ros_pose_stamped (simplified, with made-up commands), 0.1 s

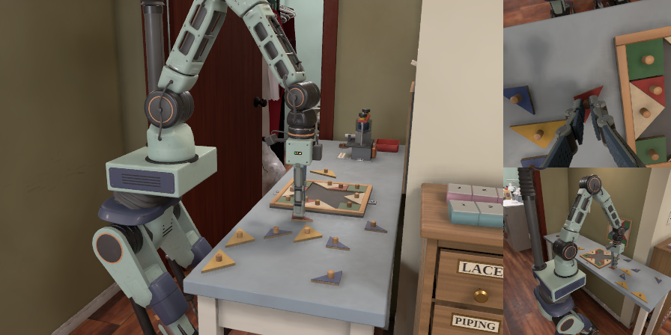R 414 -64 33, 0 0 -100, -8 100 0, 12. Base. Camera 668 -1214 461, -30 92 -27, 95 31 0
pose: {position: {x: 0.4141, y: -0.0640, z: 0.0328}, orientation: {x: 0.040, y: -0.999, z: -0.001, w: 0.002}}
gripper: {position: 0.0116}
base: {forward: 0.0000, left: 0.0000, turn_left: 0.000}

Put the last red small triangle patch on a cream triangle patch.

pose: {position: {x: 0.4165, y: -0.0612, z: 0.0491}, orientation: {x: 0.038, y: -0.999, z: 0.000, w: 0.002}}
gripper: {position: 0.0000}
